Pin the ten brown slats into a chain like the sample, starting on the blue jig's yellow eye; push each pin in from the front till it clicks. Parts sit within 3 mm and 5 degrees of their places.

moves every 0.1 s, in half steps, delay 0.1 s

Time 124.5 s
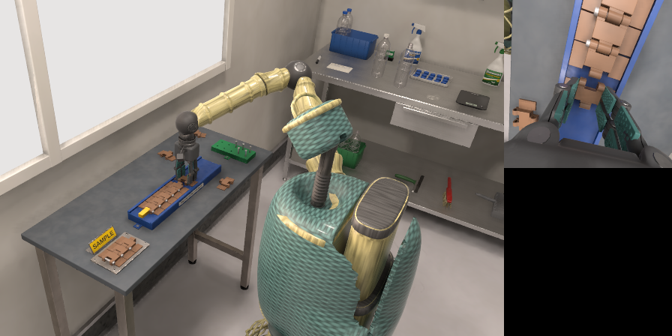C534 R456765623500600500412500548041e556676682

R494502487
hold
R499502496
hold
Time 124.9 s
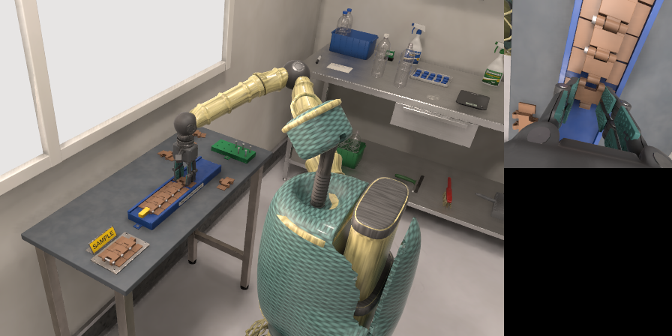C534 R455765621500600500412500548041e555676681

hold
R495502491
R492502485
hold
R499502496500500500512
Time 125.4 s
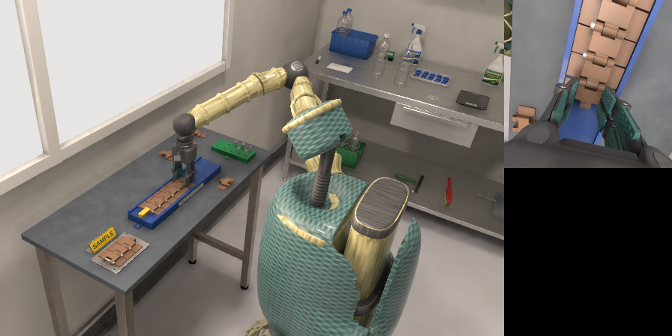C534 R454765619500600500412500548041e553675680

hold
hold
hold
R500496498
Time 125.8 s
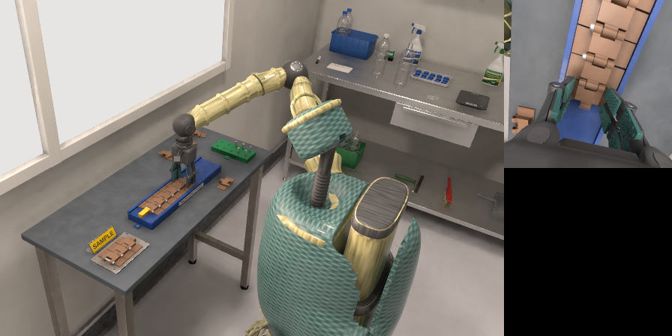C534 R454765619500600500412500548054e553675680

R500482500
R502464502502502498500
R510454516507504495500
R522456531513508492490
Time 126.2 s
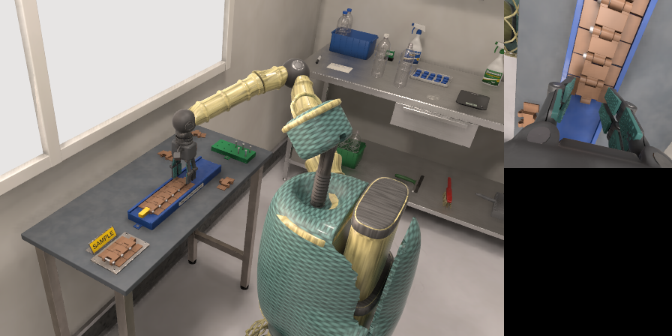C534 R454761619500600500412500548054e554674679

R534470557522514487500
R547484580531520480500
R554492591534524475500
R557496597537526471500
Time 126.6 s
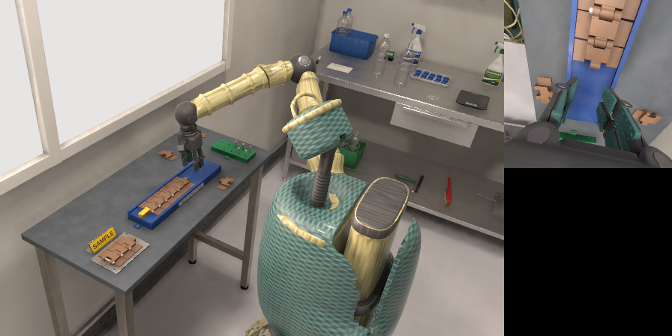C534 R461755631510598515418500557044e558667676

R558498599537526469500
R559498597535526467500
R559498597533526464500e485466467
R559496597531524464500e475452450
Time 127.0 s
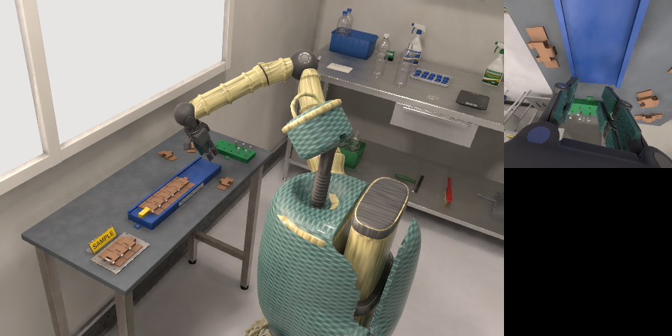C534 R476754655540584536432501574043e559662672

R559494597530524462500e460440429
R559494595528526462500e440436411
R559496595528526462500e419444401
R555494593526524461500e405462403
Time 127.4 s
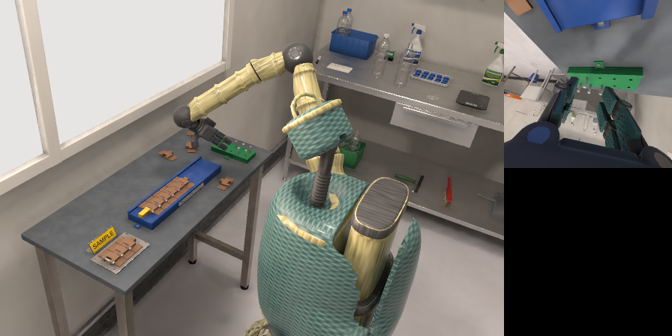C534 R489753677568561540448502586044e551650659

R550494584519520464500e401484415
R540496571514516470500e409500430
R527496548511512479500e432506454
R518498529508506487500e454508471
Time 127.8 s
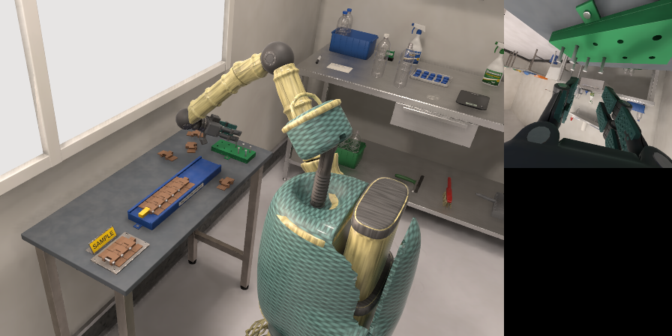C534 R500752694586537535462501593044e532646641

R508498513505502493500
hold
R500500500
hold
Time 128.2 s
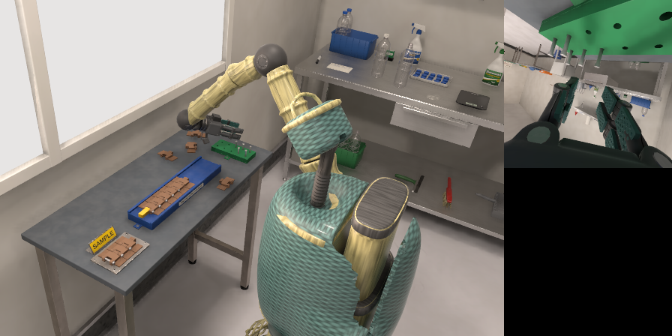C534 R501752696588532534464500593044e526647638

R500504498500500500478
R498518498
R498532500
R498534502500498502500
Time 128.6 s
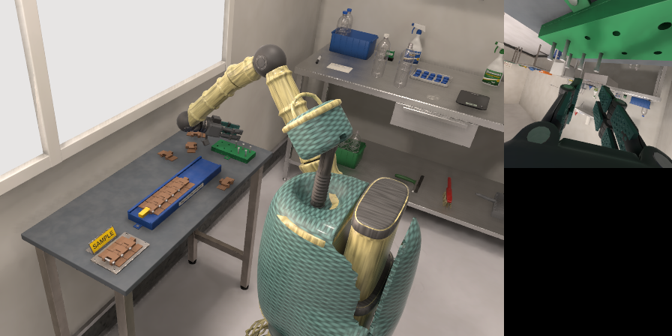C534 R501755696588532534464500593023e525648638

R500528500
R500518498
R498512498498500500478
hold
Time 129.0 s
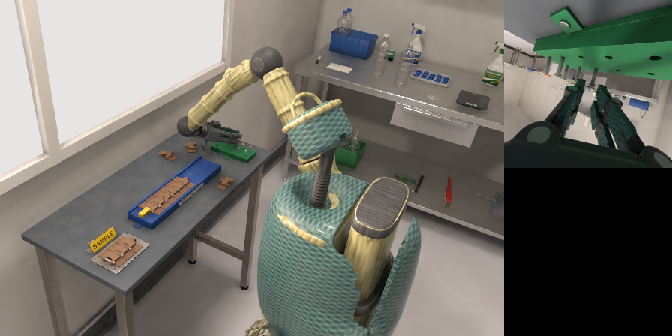C534 R501760696588533534464500593018e523651640

hold
hold
R500496500
R500476500
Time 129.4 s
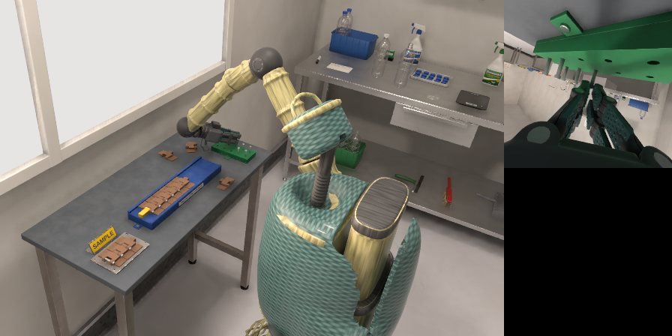C534 R501761696588533534464501593008e522651640

R500454498
R500440488499504506500
R494442473496508512500
R486464445493514523500
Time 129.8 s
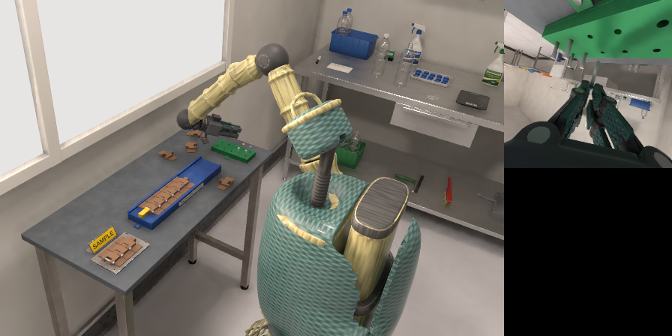C534 R501751694587536532465500594008e527647638

R480490416489522535500e550466491
R474506399487526545500e557468494
R471512391489528549500
R469514390491530551500
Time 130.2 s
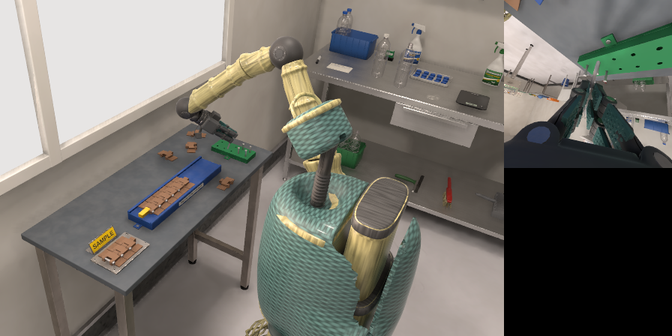C534 R496749679580558518478500597008e538639636

R470514389493532551500e588480521
R470514389495532552500e607498556
R469514390497530552500e616518579
R469514390500530553500e609530583
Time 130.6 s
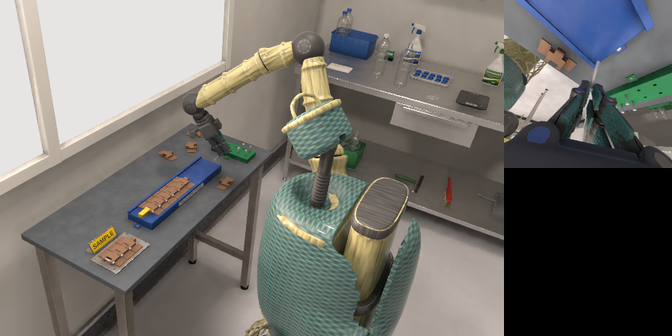C534 R489752652550586500502499600008e557635640

R469514390504530553500e594536574
R469512390507530551500e574534559
R469512392509530550500e552528544
R470516401510528546500e528522530
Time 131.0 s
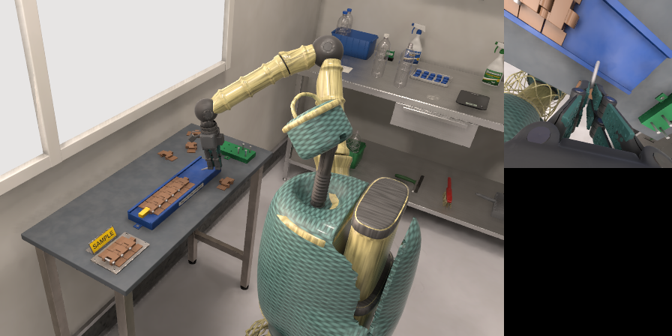C534 R483755631518598497521499598008e576641654

R472520411510524542500e504500501
R474524428509520534500e483472463
R476528440510516528500e468468453
R479532452509514523500e459478462
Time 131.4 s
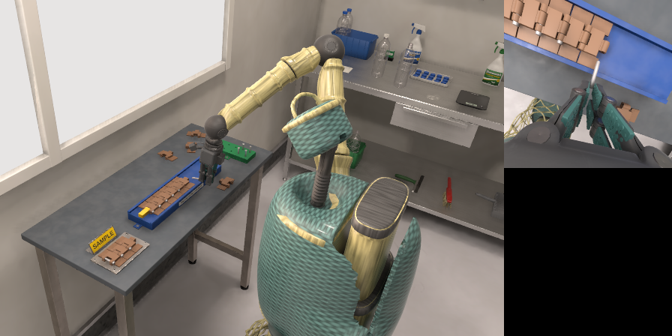C534 R476759610485599507541500591008e577640653

R481532463507510519500e458476457
R488524474504506513500e466476457
R493516481503504507500e479482465
Re488492482
